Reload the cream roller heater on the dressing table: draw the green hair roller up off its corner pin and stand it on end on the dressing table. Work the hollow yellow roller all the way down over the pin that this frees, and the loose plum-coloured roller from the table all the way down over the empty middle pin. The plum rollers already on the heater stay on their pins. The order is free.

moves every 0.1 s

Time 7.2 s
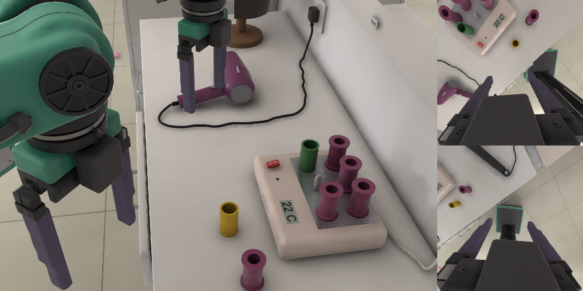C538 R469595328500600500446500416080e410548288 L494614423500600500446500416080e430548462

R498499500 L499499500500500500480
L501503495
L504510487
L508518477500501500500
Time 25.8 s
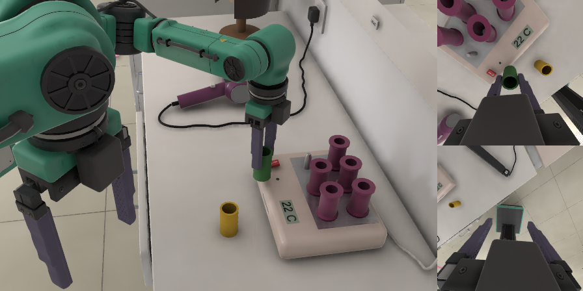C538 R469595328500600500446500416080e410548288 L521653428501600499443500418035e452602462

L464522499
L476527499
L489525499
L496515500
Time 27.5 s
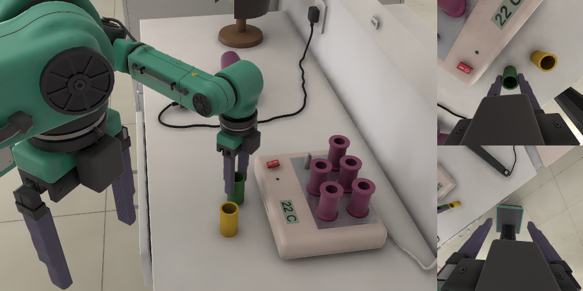C538 R469595328500600500446500416080e410548288 L508670427500600500443500418035e442609463

L498504500
hold
hold
hold
hold
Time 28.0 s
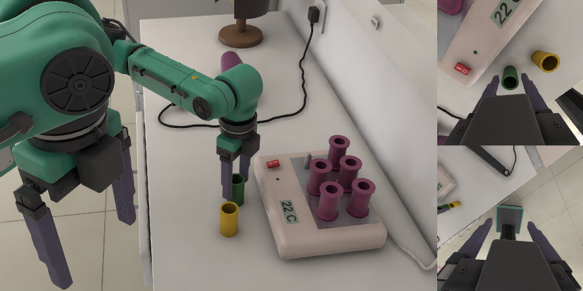C538 R469595328500600500446500416080e410548288 L508671428500600500443500418050e442609463

L499489500
L499478498500500500504
L497469489e506494501
L494467479e511492500
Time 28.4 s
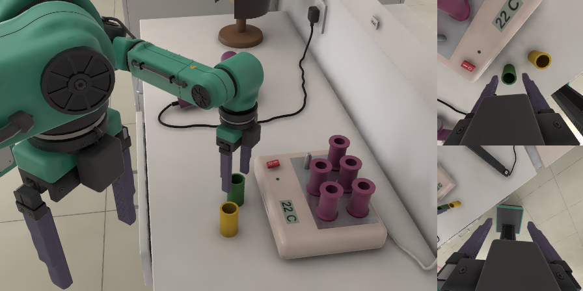C538 R469595328500600500446500416080e410548288 L508663426500600500443500418054e443608463

L492478466e517490499
L491492458e522487497
L492503464e520487497
L494507475e514489498
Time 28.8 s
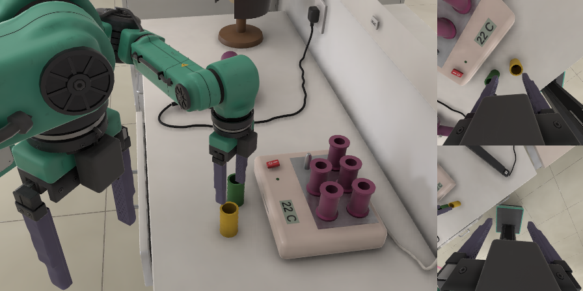C538 R469595328500600500446500416080e410548288 L505658412500600501443501418054e451603462

L496505488
L498501496
hold
hold
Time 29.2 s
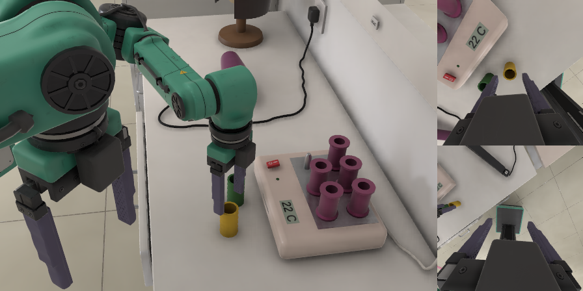C538 R469595328500600500446500416080e410548288 L504660408500600500443500418054e453602462

L499510500
L499521501
L499522501
L499517500500500499497
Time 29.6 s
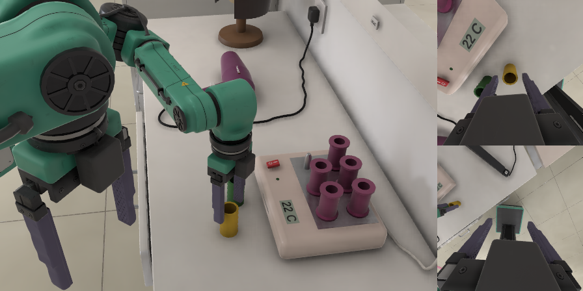C538 R469595328500600500446500416080e410548288 L504667408499600500443500418054e453602462

L498511500
L498506500500500499497
L499502499
L499500500500499500497
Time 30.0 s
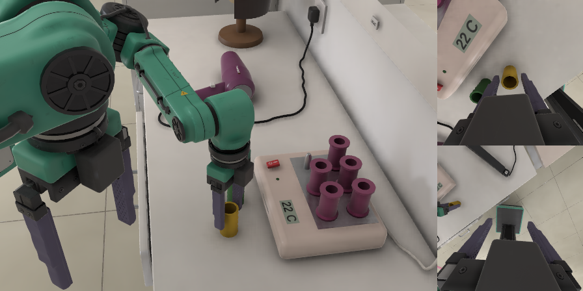C538 R469595328500600500446500416080e410548288 L504671408500600500443500418049e453602462

hold
L499499500500500500497
hold
L498499500500500500497
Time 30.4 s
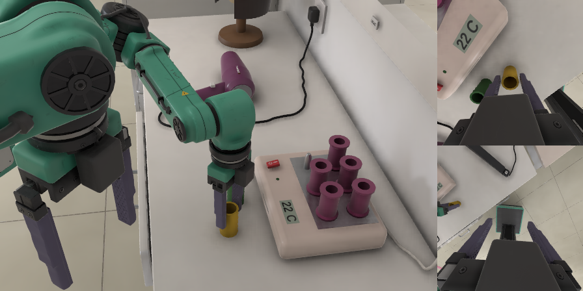C538 R469595328500600500446500416080e410548288 L504671408500600500443500418043e453602462

hold
L499499500500500500497
L499499500
L498499500500500500497
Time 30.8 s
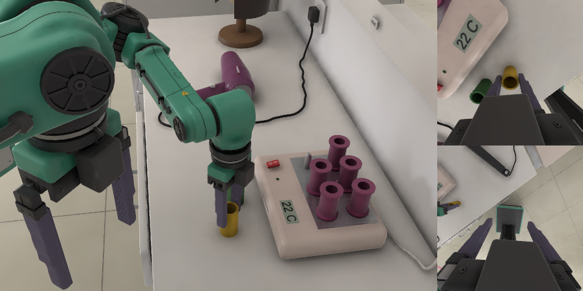C538 R469595328500600500446500416080e410548288 L504671408500600500443500418037e453602462

hold
L499499500500500500497
hold
hold
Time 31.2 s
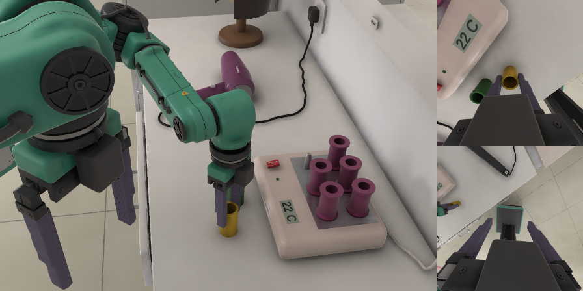C538 R469595328500600500446500416080e410548288 L504671408500600500443500418035e453602462

L498489500500500500497
L499477500
L501464501
L504455504
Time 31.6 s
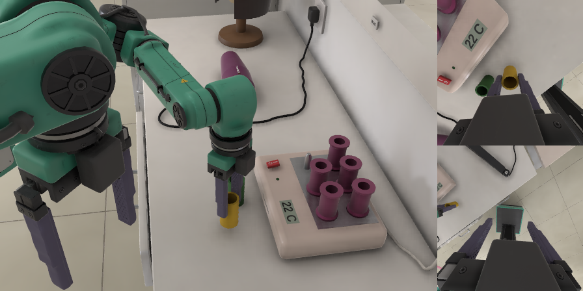C538 R469595328500600500446500416080e410548288 L504662408500600500443500418035e452602462

L508452507
L514454511
L522460518
L528468523
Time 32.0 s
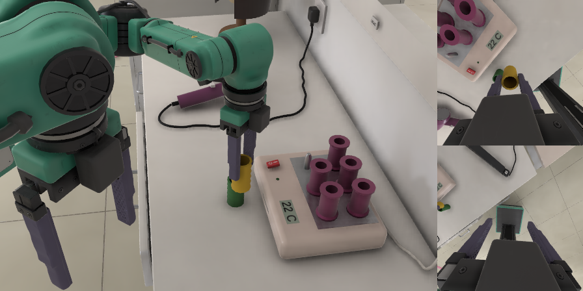C538 R469595328500600500446500416080e410548288 L511643413500600500443500418035e456599461

L533479526
L536487528
L538494530
L538499530
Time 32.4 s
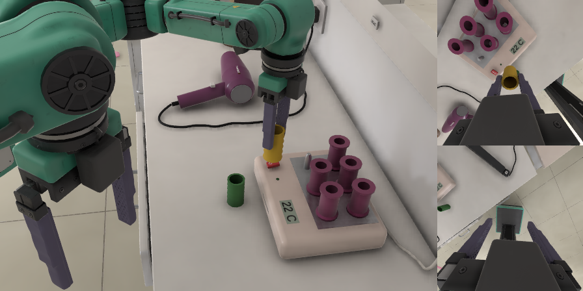C538 R469595328500600500446500416080e410548288 L527637425499600499443499418035e462589460

L538501531
L537503530e519453481
L530504524e519468478
L520507515
